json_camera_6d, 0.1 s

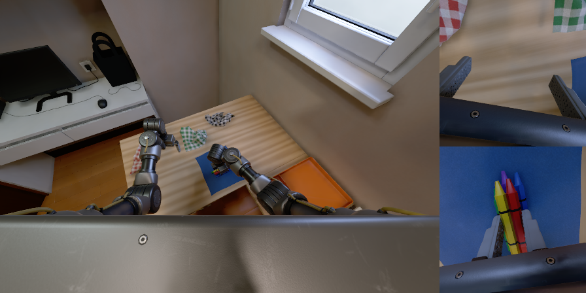R 12 131 855, 12 47 87, 46 76 -47, 26. L -291 19 831, 0 53 85, 100 0 0, 110. Base. Head 0 58. Camera 830, 0 -53 -85
{"right": {"position": [0.012, 0.131, 0.855], "rotation": [0.882, -0.456, 0.120, 0.456, 0.756, -0.470], "gripper": 0.026}, "left": {"position": [-0.291, 0.019, 0.831], "rotation": [0.000, -0.849, 0.529, 1.000, 0.000, 0.000], "gripper": 0.110}, "base": [0.000, 0.000, 0.000], "head": [0.000, 1.014]}

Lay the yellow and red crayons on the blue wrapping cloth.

{"right": {"position": [0.013, 0.134, 0.860], "rotation": [0.882, -0.456, 0.120, 0.455, 0.756, -0.470], "gripper": 0.024}, "left": {"position": [-0.291, 0.019, 0.832], "rotation": [0.000, -0.849, 0.529, 1.000, 0.000, 0.000], "gripper": 0.110}, "base": [0.000, 0.000, -0.001], "head": [0.000, 1.013]}
